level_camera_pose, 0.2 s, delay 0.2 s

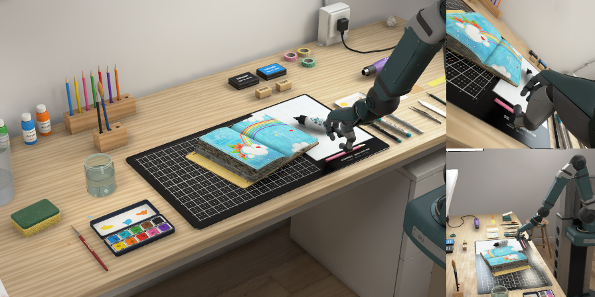R 276 1035 1600, -5 100 8, -48 -10 87, 13, tips 17 27 106, 18 67 107, 6 44 74. Camera 1832, -1 55 84, 100 2 0
R569759650495600508452490587013t500500500i500500500m500500500

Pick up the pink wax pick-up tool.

R569766650499600502452497588014t500500501
